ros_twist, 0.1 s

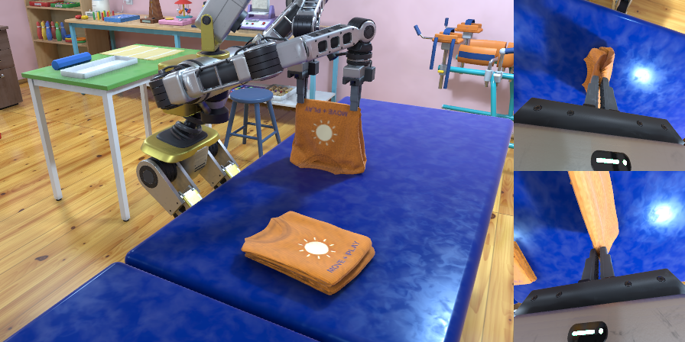R 484 63 205, 0 0 -100, -5 100 0, 6. L 320 55 205, 0 0 -100, -4 100 0, 6. Base. Camera 924 -1173 615, -48 77 -43, 85 52 -1

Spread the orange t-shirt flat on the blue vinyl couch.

right_twist: {linear: {x: 0.006, y: -0.038, z: -0.026}, angular: {x: 0.00, y: 0.00, z: 0.00}}
right_gripper: {position: 0.006}
left_twist: {linear: {x: -0.001, y: -0.039, z: -0.026}, angular: {x: 0.00, y: 0.00, z: 0.00}}
left_gripper: {position: 0.005}
cmd_vel: {linear: {x: 0.000, y: 0.000}, angular: {z: 0.00}}
